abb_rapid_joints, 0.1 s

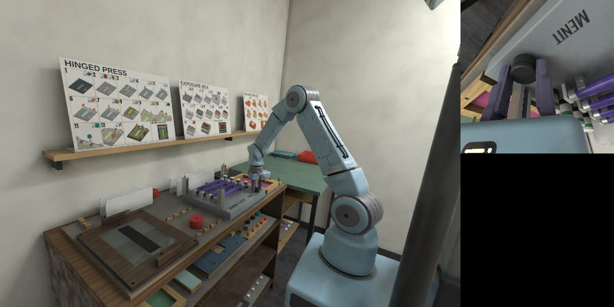R joints 19 31 -4 112 -8 43 -5, 495 -172 869, 0 0 -100, 51 86 0, 29. Torso joints 457. Base. Camera 61 704 1254, 54 -81 -21, -82 -57 6
MoveAbsJ [18.7,31.1,-3.7,111.9,-8.3,43.1,-4.9], vmax, fine, tool0;
g_MoveTo 28.7;
Set_torso [457.4];
Set_base [0.0,0.0,0.0];

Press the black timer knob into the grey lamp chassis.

MoveAbsJ [18.8,32.2,-3.6,112.1,-7.9,41.9,-4.6], vmax, fine, tool0;
g_MoveTo 0.0;
Set_base [-0.1,0.2,0.0];
